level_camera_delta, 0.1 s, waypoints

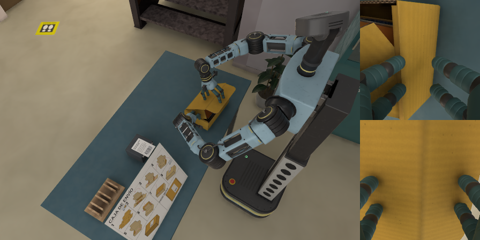R 153 1158 894, 33 92 -22, 76 -40 -51, 87, tips 19 -54 132, 19 50 133, -19 50 133, -19 -54 133. L 41 1260 802, 34 79 50, -44 61 -66, 28, tips 18 20 131, 19 -24 131, -19 -25 132, -19 20 131. Base. Camera 2121, -3 84 54, 100 4 0

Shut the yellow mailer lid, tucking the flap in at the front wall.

R504506502506503508461t500517499i500476498m500476498r500526499 L501507499498499502485t500500500i500511499m500513497r500500500 B499500500
